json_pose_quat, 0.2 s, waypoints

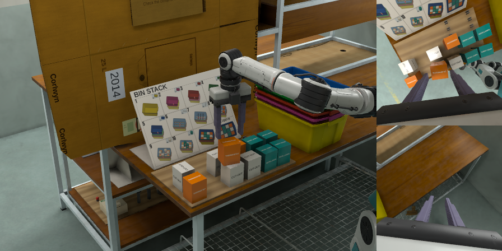R 425 -327 1209, 45 9 -89, -20 -96 -20, 38. L 99 659 1099, 0 -1 -100, 27 -96 1, 70. Base. Camera -1343 894 1869, 89 -6 -45, -8 -100 -2
{"right": {"position": [0.425, -0.327, 1.209], "rotation": [0.075, -0.965, 0.122, -0.221], "gripper": 0.038}, "left": {"position": [0.099, 0.659, 1.099], "rotation": [0.003, 0.991, 0.136, 0.002], "gripper": 0.070}, "base": [0.000, 0.000, 0.000]}

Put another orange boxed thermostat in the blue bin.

{"right": {"position": [0.425, -0.328, 1.208]}, "left": {"position": [0.099, 0.660, 1.094], "rotation": [0.000, 0.991, 0.135, 0.001]}}
